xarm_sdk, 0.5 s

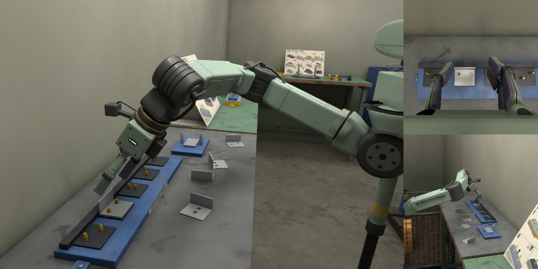R 844 129 82, 55 -10 -83, -18 -98 1, 72. Camera 660 678 364, 1 -95 -32, -100 -2 3
arm.set_servo_cartesian([844.1, 129.0, 81.9, 179.5, -34.3, -9.8])
arm.set_gripper_position(511)

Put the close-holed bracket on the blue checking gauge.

arm.set_servo_cartesian([772.1, 38.4, 93.2, 179.7, -34.6, -2.9])
arm.set_gripper_position(513)
